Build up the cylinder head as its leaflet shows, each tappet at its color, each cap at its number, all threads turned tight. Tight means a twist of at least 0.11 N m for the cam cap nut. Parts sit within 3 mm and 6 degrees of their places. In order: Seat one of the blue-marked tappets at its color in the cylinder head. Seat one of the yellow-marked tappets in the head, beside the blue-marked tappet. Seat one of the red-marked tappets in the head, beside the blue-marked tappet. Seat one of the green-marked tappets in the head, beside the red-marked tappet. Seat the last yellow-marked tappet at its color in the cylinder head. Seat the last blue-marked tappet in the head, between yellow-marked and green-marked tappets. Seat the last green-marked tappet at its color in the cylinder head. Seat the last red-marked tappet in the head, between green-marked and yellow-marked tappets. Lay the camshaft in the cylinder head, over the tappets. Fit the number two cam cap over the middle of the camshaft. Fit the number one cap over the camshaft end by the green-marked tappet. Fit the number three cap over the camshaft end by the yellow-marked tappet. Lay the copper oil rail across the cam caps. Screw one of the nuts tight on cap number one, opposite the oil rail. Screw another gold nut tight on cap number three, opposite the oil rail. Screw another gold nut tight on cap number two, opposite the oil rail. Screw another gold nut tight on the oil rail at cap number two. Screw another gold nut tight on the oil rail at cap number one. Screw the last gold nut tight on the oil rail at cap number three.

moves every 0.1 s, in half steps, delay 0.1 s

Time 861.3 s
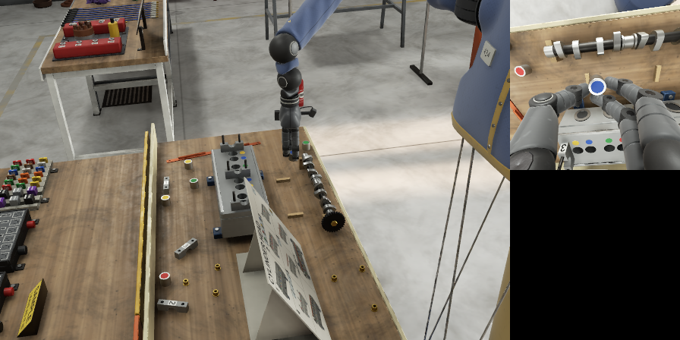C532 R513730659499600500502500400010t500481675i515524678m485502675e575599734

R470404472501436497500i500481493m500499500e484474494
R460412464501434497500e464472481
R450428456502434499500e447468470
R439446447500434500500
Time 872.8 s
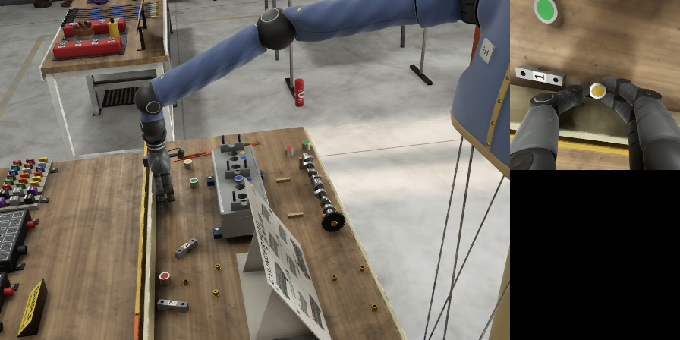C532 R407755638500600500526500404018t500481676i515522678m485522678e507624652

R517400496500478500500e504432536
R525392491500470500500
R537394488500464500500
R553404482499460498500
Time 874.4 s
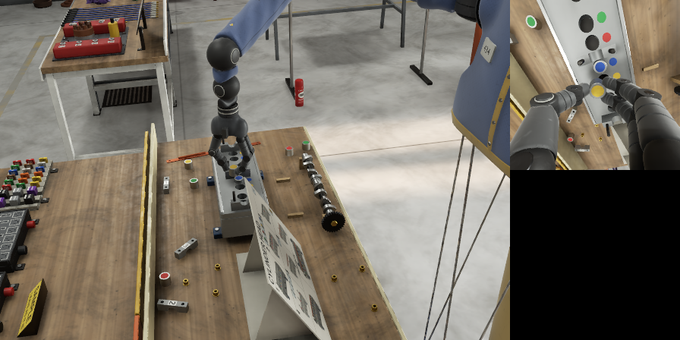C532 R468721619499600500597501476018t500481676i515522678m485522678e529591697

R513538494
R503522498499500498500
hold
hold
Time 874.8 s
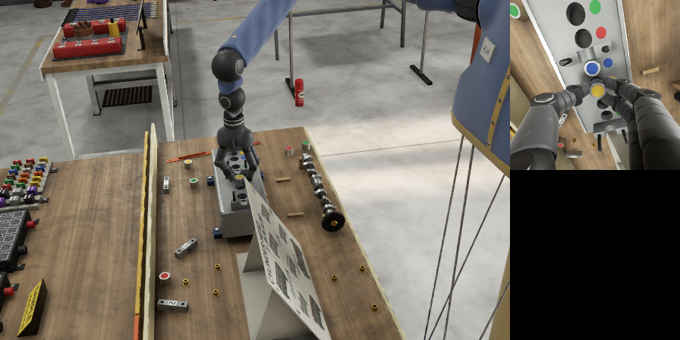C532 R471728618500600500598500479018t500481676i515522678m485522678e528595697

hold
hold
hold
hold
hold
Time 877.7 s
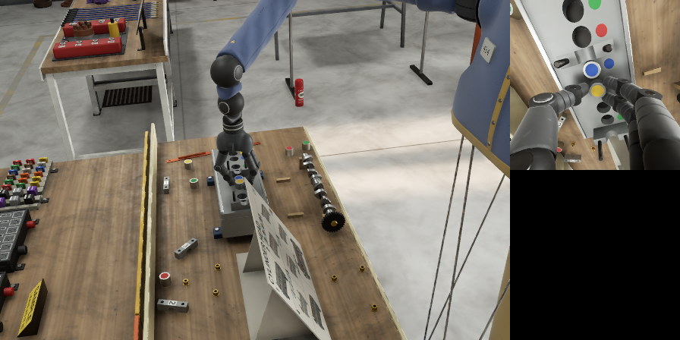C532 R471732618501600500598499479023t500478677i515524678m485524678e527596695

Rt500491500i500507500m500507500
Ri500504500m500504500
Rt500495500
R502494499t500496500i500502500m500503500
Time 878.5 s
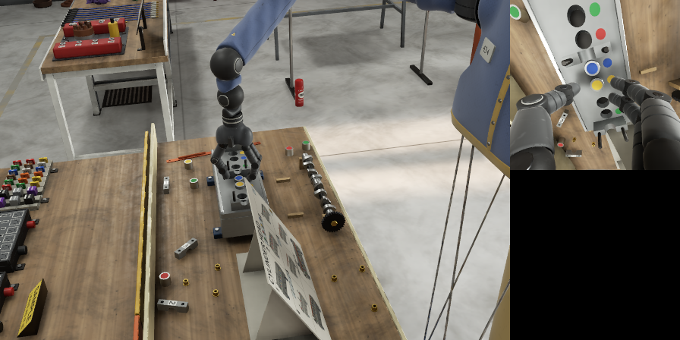C532 R471725619501600500598499479053t500462677i515537678m485537678e528594697

R533432562499504503500e558468563
R543450584500506500500
R548468595
R549480597502504499500
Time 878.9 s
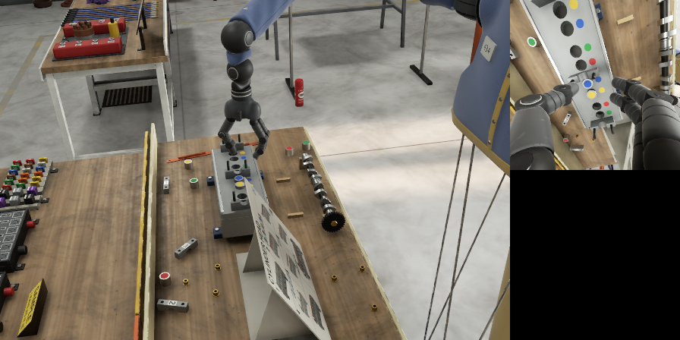C532 R478712633499600500597500476055t500460677i515538678m485539678e541587710

R549486597500506500500
R549490597500506500500
R552494598502506499500
R550496599502508499500
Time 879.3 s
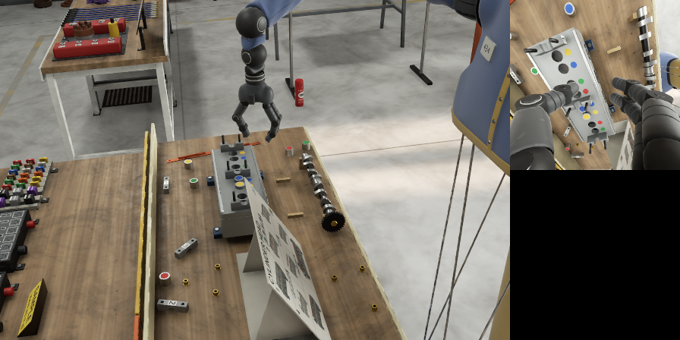C532 R489710655499600499596501472056t500460677i515538678m485539678e560589725

R550498599502508499500
R550500599502506499500
R549504597500506500500
R549512597500508500500
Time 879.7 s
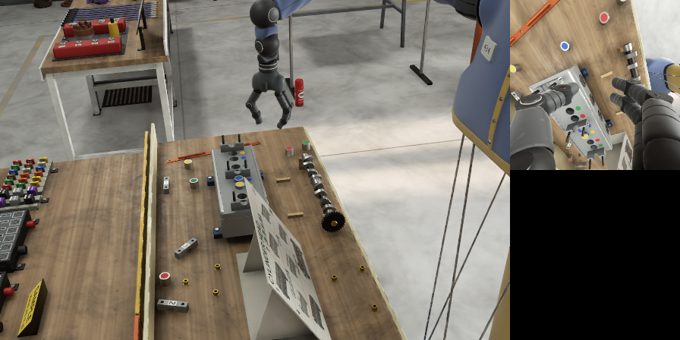C532 R499710677500600500594500467056t500460677i515538678m485539678e580592737

R550522594502508499500
R547532591502506499500
R541546585500506500500
R539560577500506500500
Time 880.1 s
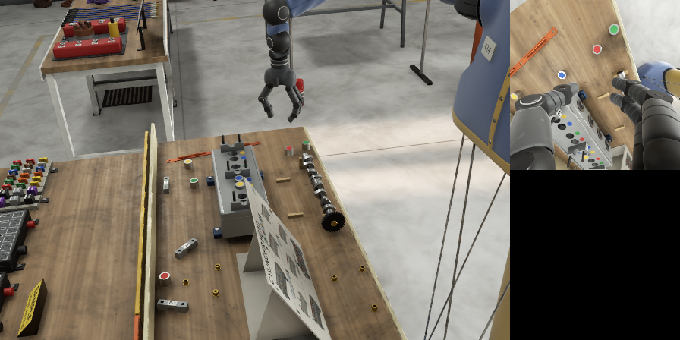C532 R509716698500600499593500462056t500460677i515538678m485539678e599596743

R533576565
R527588549503504501500
R520588530
R512578514501504502500
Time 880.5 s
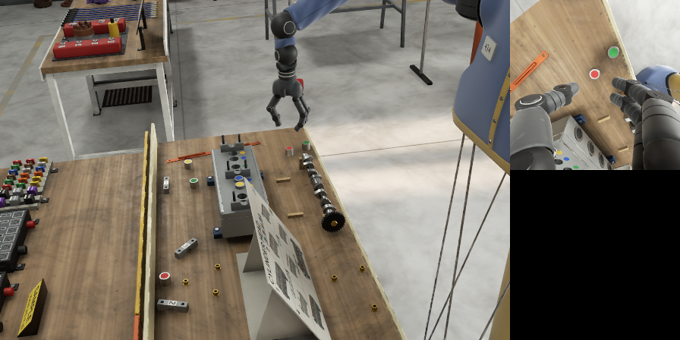C532 R515734711501600500591499459056t500460677i515538678m485539678e605598745

R506560506
R503542501
R503520498
R503504498
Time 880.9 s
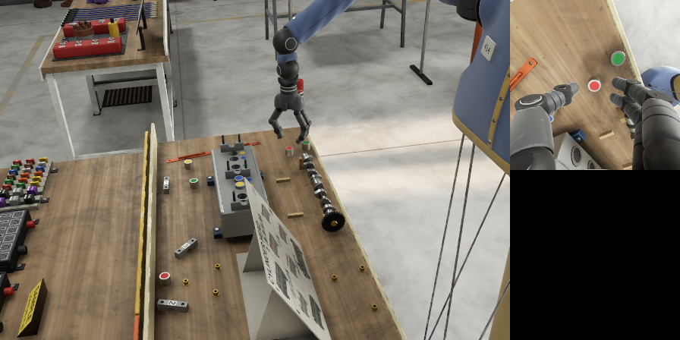C532 R516747713501600500591499458056t500460677i515538678m485539678e601600744

hold
hold
hold
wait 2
R499514496t500505500i500495500m500495500
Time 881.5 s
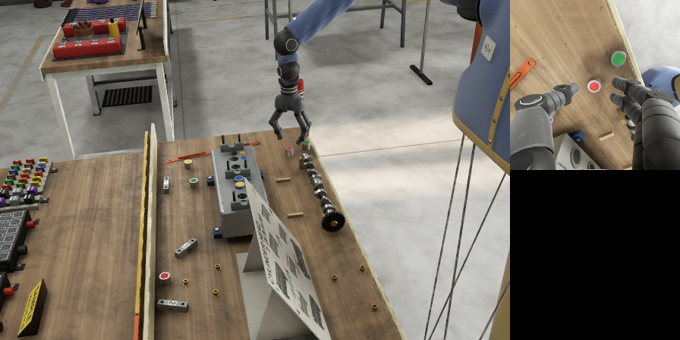C532 R516747713500600500591500458056t500460677i515538678m485539678e601600744

R498532494
R497538495t500505500i500495500m500495500
R498532497t500506500i500495500m500495500
R501524497t500505500i500495500m500495500
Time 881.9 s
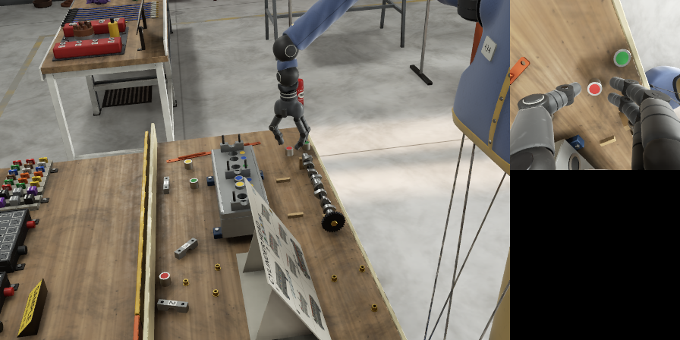C532 R515753712500600500591500458047t500465677i515534678m485534678e597601743

R503516498t500505500i500495500m500495500
R502508496t500505500i500495500m500495500
R503504498t500505500i500495500m500495500
Rt500505500i500495500m500495500
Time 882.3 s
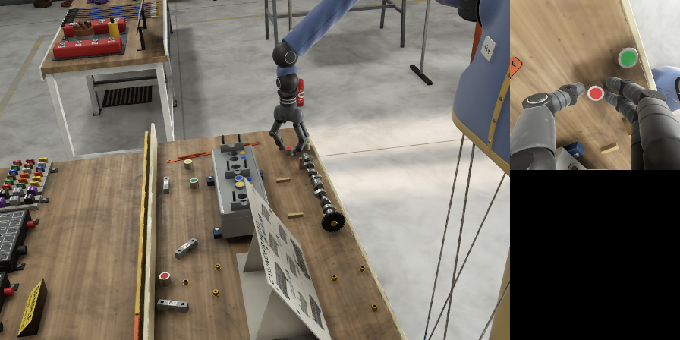C532 R515758712500600500591500458034t500471677i515528678m485528678e594602742

Rt500505500i500495500m500495500
Rt500505500i500495500m500495500
Rt500501500i500495500m500499500
Ri500495500
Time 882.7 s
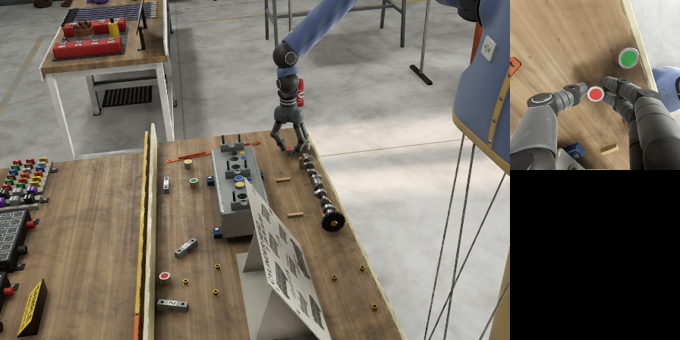C532 R515758712500600500591500458024t500477677i515522678m485524678e594602742

Ri500495500
Ri500495500
Ri500495500
Ri500495500
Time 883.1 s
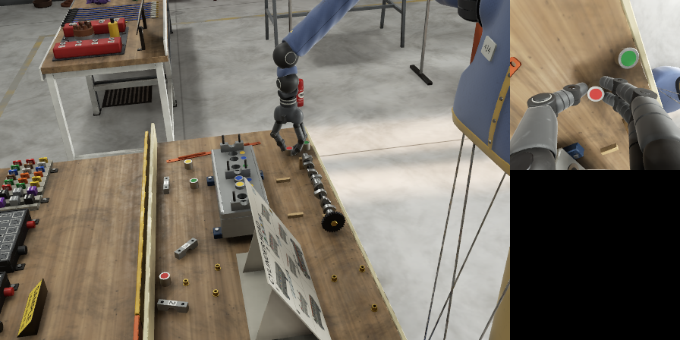C532 R515758712500600500591500458021t500476677i515516678m485524678e594602742

Rt500504499i500498499m500497499
Rt500511496i500494497m500492497
Rt500517493i500490495m500487495
Rt500518493i500489495m500485495
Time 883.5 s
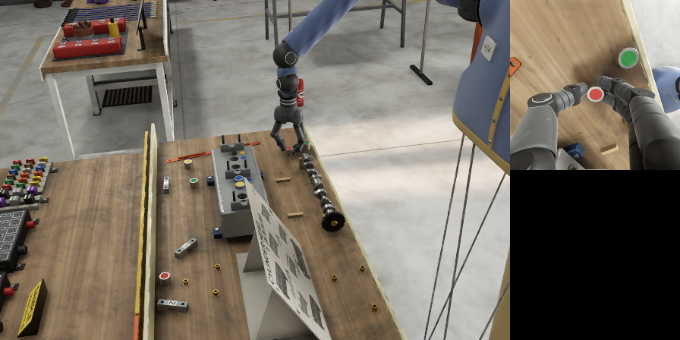C532 R515758712500600500591500458018t500478677i515513678m485523678e594602742

Rt500512496i500494498m500489497
Rt500511496
hold
R502492499m500488496
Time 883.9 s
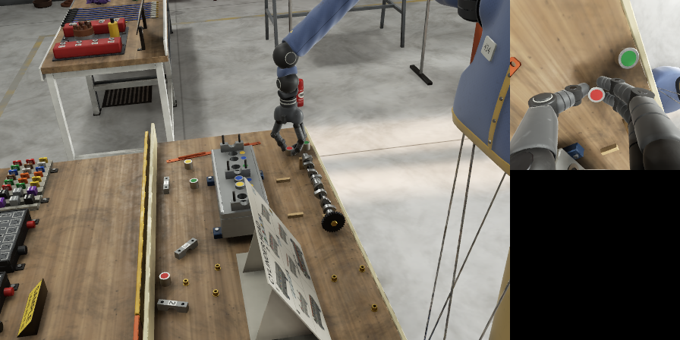C532 R515758712500600500591500458016t500479676i515512677m485523678e594602742

R502472499
R502448496500496500500
R498422489500492500500
R492402481500488500500m500487496
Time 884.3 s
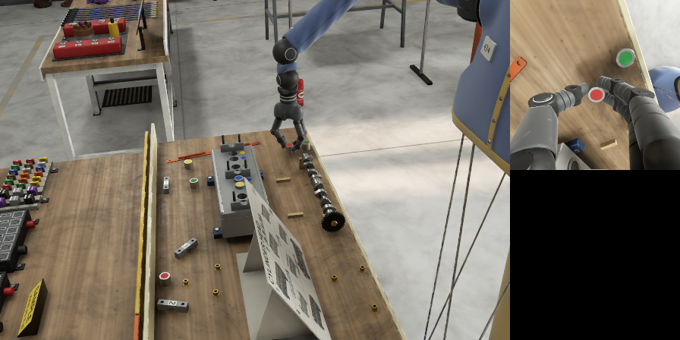C532 R515753712500600500591500459016t500479676i515512677m485523678e597601743

R485398469500482500500t500513495i500493497m500486495
R473402455500478500500t500515495i500491497m500485495
R461416440501476497500t500516494i500491496m500484494
R452432426501476497500
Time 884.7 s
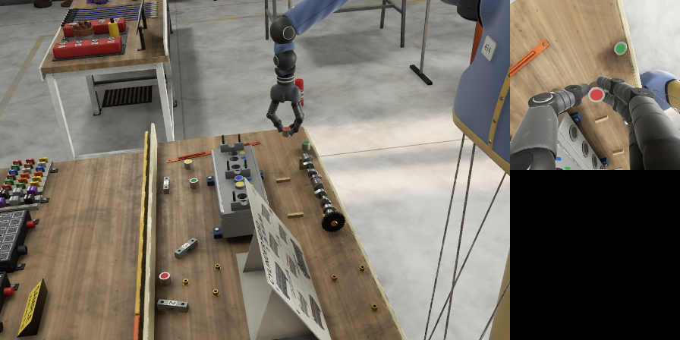C532 R511733706499600500596501470016t500479676i515512677m485523678e602599744

R445450416501474497500
R443466408500474500500e415494472
R443480406500472500500e408492465
R443486406500472500500e407492460
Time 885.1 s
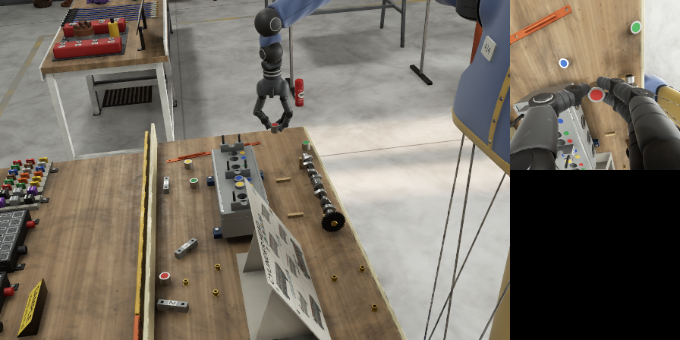C532 R500722689500600500599500489015t500480676i515511677m485523678e587597739

R443492406500474500500
R442494407500474500500
R443496408500474500500
R442498407498476501500
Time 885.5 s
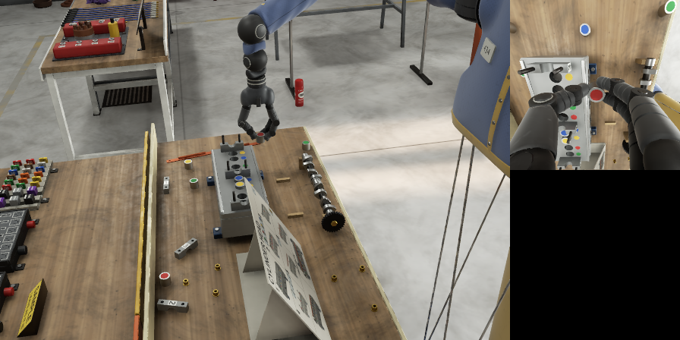C532 R487721669500600500600500509015t500480676i515511677m485523678e567596730

R443500406498480501500e414498441
R444502407500482500500e414500434
R450510420501484502500e425504439
R462520439499490503500
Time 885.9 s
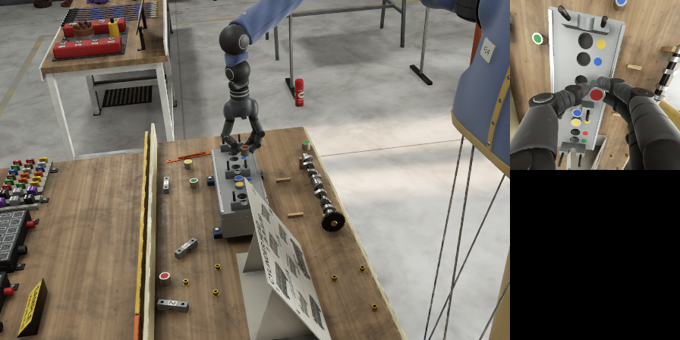C532 R474722649501600500597499525015t500480676i515511677m485523678e548595716

R483528466498496501500
R498532489
R503520501
hold
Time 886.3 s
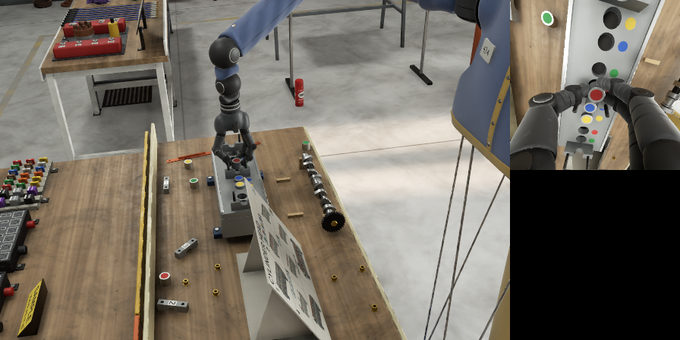C532 R468728641501600500595499530015t500480676i515511677m485523678e540598709

R503498498
hold
hold
hold
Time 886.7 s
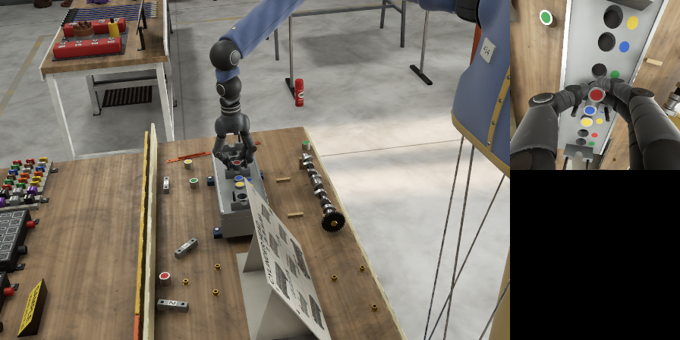C532 R468729641500600499595500530015t500480676i515511677m485523678e540599709

hold
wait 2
Ri500492497m500483494
R503494498
hold
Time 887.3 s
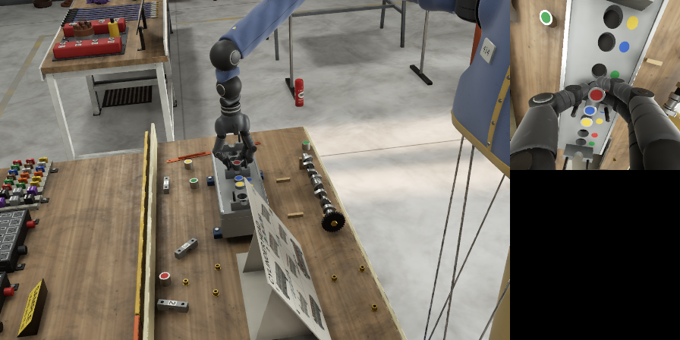C532 R468729641500600499595500530015t500480676i515511677m485523678e540599709

hold
Rt500511496i500496499m500487496
R502498499t500510496
R501500497499498498500
R500504493498498497500
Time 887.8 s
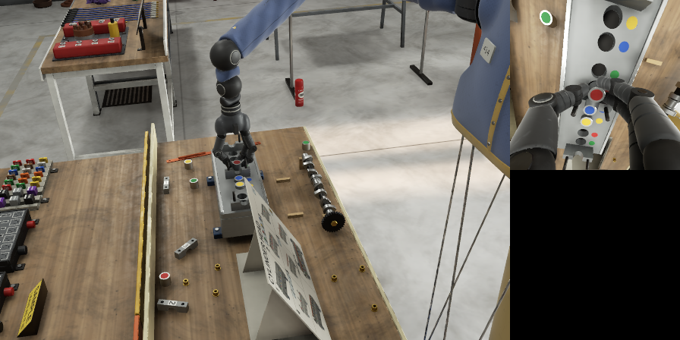C532 R468729641500600499595500530016t500479676i515512677m485523678e540599709

R501504494498500497500
R502506496
R502504499
R502504499
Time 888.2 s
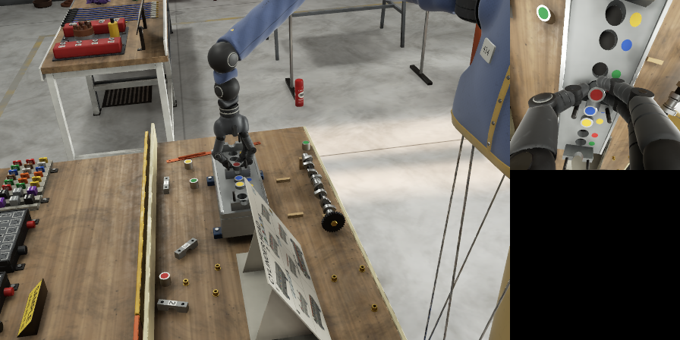C532 R468731640502600498595498531016t500479676i515512677m485523678e539600708

hold
hold
R503498498
hold
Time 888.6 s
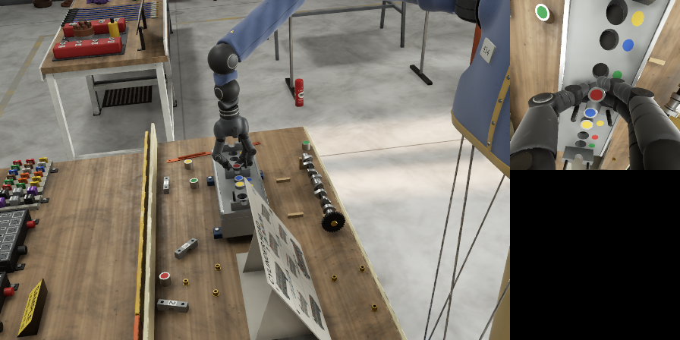C532 R468732640502600498595498531016t500479676i515512677m485523678e539600708

R502498499
R502498499
hold
hold
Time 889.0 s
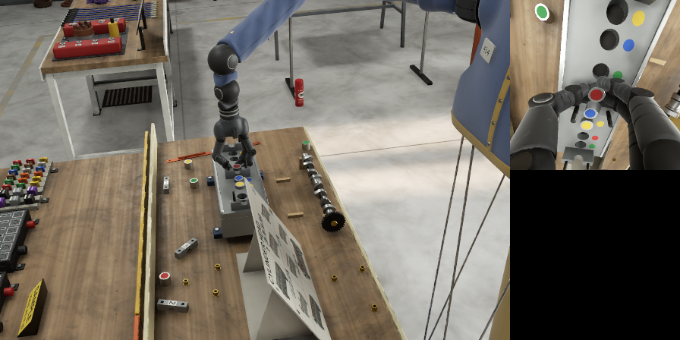C532 R468733640502600498595498531016t500479676i515512677m485523678e539600708

R503494498t500508498i500497499m500490497
R503492498t500503499i500499500m500496499
R502492499t500499500i500501500m500501500
R502492499t500498500i500502500m500502500
Rt500497500i500504500m500503500
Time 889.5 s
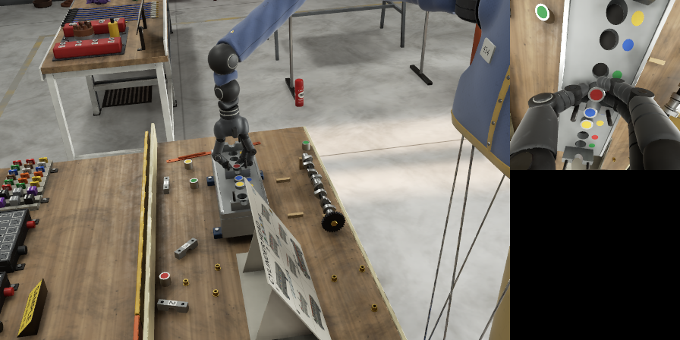C532 R468732640502600498595498531018t500478677i515512678m485524678e539600708

R503494498t500496500i500505500m500504500
Rt500493500i500515501m500507500
Rm500503500
Ri500510500
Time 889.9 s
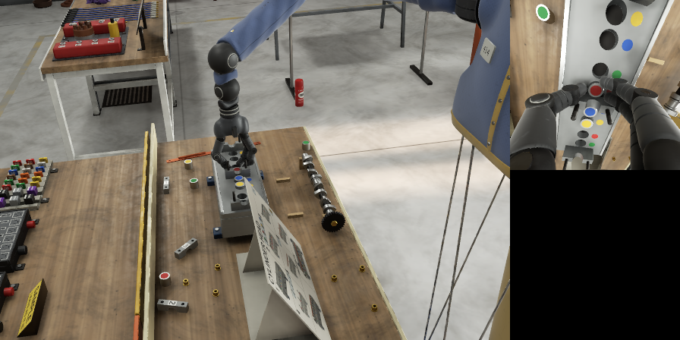C532 R468731640502600498595498531028t500473677i515519678m485529678e539600708

R502494499t500497500i500506500m500500499
R502476499t500490500i500511500m500508500
R498456501501502502500m500508500
R479450511502512503500
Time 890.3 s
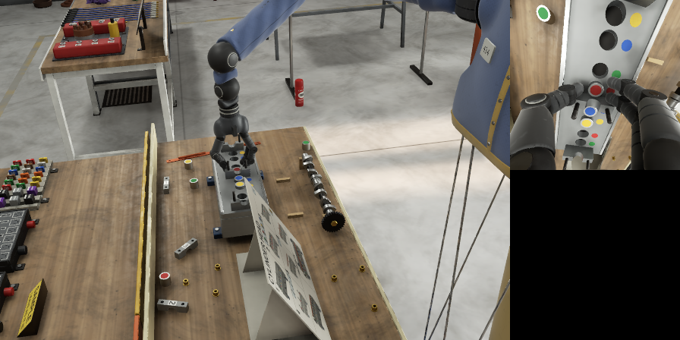C532 R468730641502600498595498531043t500466677i515532678m485532678e539599709

R455456527504524502500
R431470538503538501500e478490481
R418486546501550502500
R416496547501558502500
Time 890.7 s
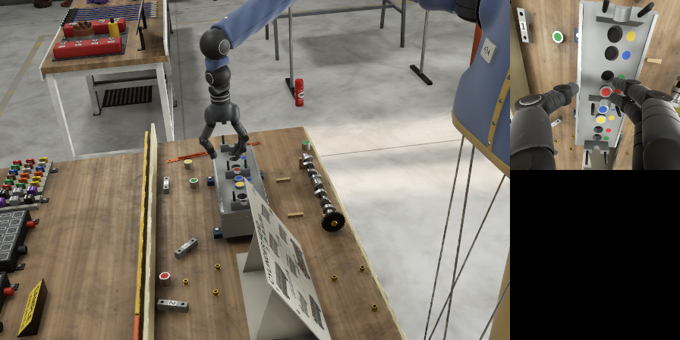C532 R458721646501600499599499514056t500460677i515538678m485538678e538596708

R418498546501562502500
R424514545501562502500
R431532540501562502500
R443556533503560501500
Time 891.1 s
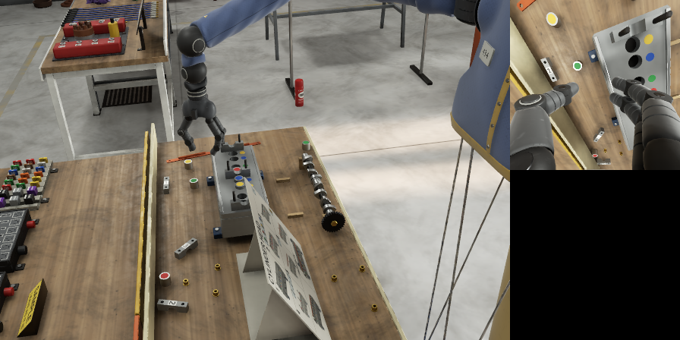C532 R440723657501600499595499469056t500460677i515538678m485538678e532599701

R458574523504556502500e464550449
R475580514502546503500
R490570507502536503500
R501558502501522502500
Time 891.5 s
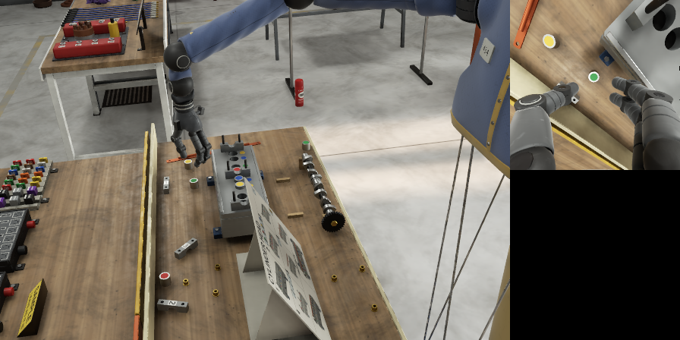C532 R429737663501600499575499433056t500460677i515538678m485538678e526608692

R502538499499512503500
R503520498
hold
hold
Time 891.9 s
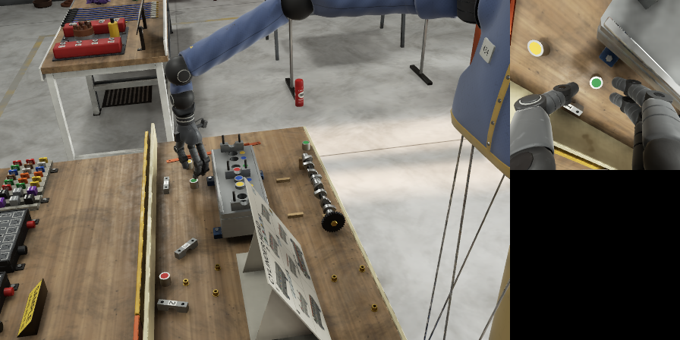C532 R429747663500600499566499425056t500460677i515538678m485538678e525615690

hold
hold
R502514496t500504500i500495500m500496500
R502530496t500505500m500495500
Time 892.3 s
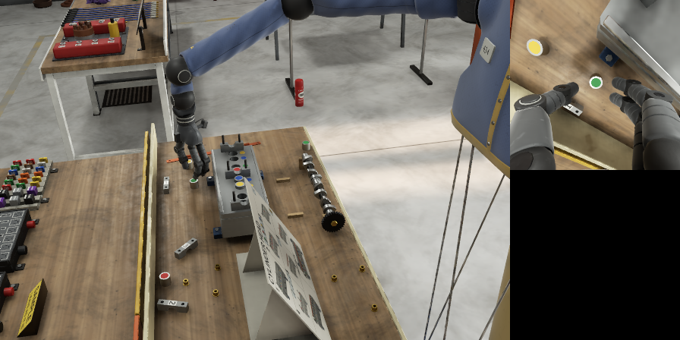C532 R429747663500600499566500425056t500460677i515538678m485538678e525615690

R501536494t500505500i500495500m500495500
R501532497t500505500i500494500m500495500
R502522499t500505500i500494500m500495500
R503514498t500505500i500494500m500495500
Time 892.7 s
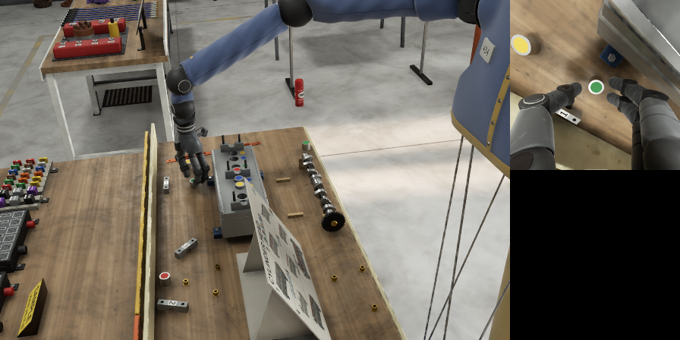C532 R428756663500600499566499425043t500466677i515531678m485532678e524619687

R503508498t500505500i500494500m500495500
R503504498t500505500i500494500m500495500
Rt500505500i500494500m500495500
Rt500505500i500494500m500495500
